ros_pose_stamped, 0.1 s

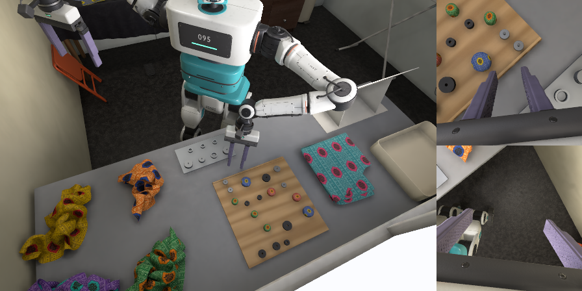R 385 -356 424, 0 0 -100, 0 -100 0, 128. L 398 239 76, 40 5 -91, 14 -99 1, 43. Base. Camera 858 283 954, -50 -14 -85, -34 94 5
right_pose: {position: {x: 0.3850, y: -0.3559, z: 0.4240}, orientation: {x: -1.000, y: 0.000, z: 0.000, w: 0.001}}
right_gripper: {position: 0.1280}
left_pose: {position: {x: 0.3980, y: 0.2387, z: 0.0763}, orientation: {x: -0.976, y: -0.068, z: -0.207, w: 0.011}}
left_gripper: {position: 0.0426}
base: {forward: 0.0000, left: 0.0000, turn_left: 0.000}

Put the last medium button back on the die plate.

right_pose: {position: {x: 0.3850, y: -0.3559, z: 0.4242}, orientation: {x: -1.000, y: 0.000, z: 0.000, w: 0.000}}
left_pose: {position: {x: 0.3872, y: 0.2868, z: 0.0763}, orientation: {x: -0.974, y: -0.093, z: -0.205, w: 0.021}}
